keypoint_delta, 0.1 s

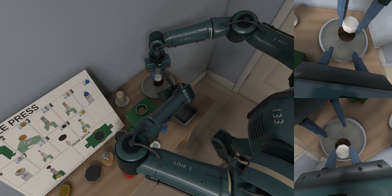R 8 597 536, 1 100 1, -97 1 -23, 37. L 40 639 476, -31 73 61, 88 -1 47, 60. Base. Camera 1446, -6 82 57, 100 8 0

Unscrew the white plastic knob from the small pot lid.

R499500501458500500538499499 L500506501504504500496503495 B500500500
